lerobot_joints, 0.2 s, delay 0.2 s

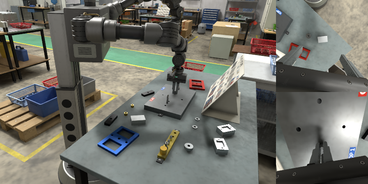R joints 91 9 -113 80 -68 5 90, 558 -99 897, 0 0 -100, -95 31 0, 9. L joints 122 25 -125 86 -72 30 147, 584 271 1125, 0 0 -100, 0 100 0, 110. Torso joints 791. Base. Camera 309 -1200 1422, 2 90 -44, 100 0 3
{"right_j1.pos": 90.6, "right_j2.pos": 8.8, "right_j3.pos": -112.8, "right_j4.pos": 79.6, "right_j5.pos": -67.6, "right_j6.pos": 4.6, "right_j7.pos": 89.8, "right_grip.pos": 8, "left_j1.pos": 121.9, "left_j2.pos": 25.4, "left_j3.pos": -125.1, "left_j4.pos": 86.0, "left_j5.pos": -72.0, "left_j6.pos": 29.8, "left_j7.pos": 146.5, "left_grip.pos": 100, "t1.pos": 790.9, "forward.pos": 0.0, "left.pos": 0.0, "turn_left.pos": 0.0}

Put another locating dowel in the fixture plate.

{"right_j1.pos": 90.4, "right_j2.pos": 8.8, "right_j3.pos": -112.9, "right_j4.pos": 79.6, "right_j5.pos": -67.5, "right_j6.pos": 4.4, "right_j7.pos": 89.8, "right_grip.pos": 18, "left_j1.pos": 121.9, "left_j2.pos": 25.4, "left_j3.pos": -125.0, "left_j4.pos": 86.1, "left_j5.pos": -72.0, "left_j6.pos": 29.8, "left_j7.pos": 146.6, "left_grip.pos": 100, "t1.pos": 790.8, "forward.pos": 0.1, "left.pos": 0.0, "turn_left.pos": 0.0}
